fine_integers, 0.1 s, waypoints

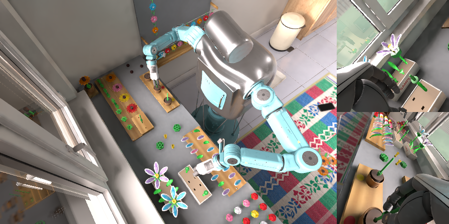R 331 -325 109, 0 0 -100, 51 86 0, 2, tips 15 37 124, 24 56 125, 6 53 123. L 470 312 202, 0 0 -100, -97 25 0, 28, tips 15 -25 124, 24 -68 126, 6 -68 125. Base. Camera 705 420 1248, -24 -40 -88, -82 57 -3
33058,-32459,10871,-8238,-30281,-57,219,1506,3689,12415,2438,5551,12532,606,5267,12280,47026,31188,20228,19270,-24793,27,2779,1513,-2545,12447,2375,-6801,12555,631,-6846,12531,0,0,0

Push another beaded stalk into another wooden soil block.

32930,-32538,9171,-8321,-30210,-120,396,1519,3785,12442,2370,5578,12451,706,5867,12680,47077,31127,20236,19268,-24794,20,2824,1511,-2494,12463,2373,-6807,12553,633,-6924,12538,-8,34,0
